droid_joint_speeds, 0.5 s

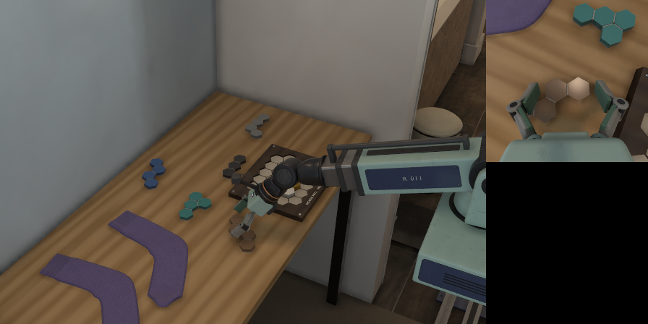R joints -6 71 24 24 19 -36 150, 658 103 19, 57 24 -79, 40 -92 0, 93. Torso joints 692. Base. Camera 41 1274 1194, 37 -72 -59, -89 -46 0

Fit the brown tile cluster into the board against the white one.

[0.01, 0.05, -0.005, -0.005, -0.01, -0.05, 0.01, 0.32, 0.000, 0.000, 0.000, 0.000]
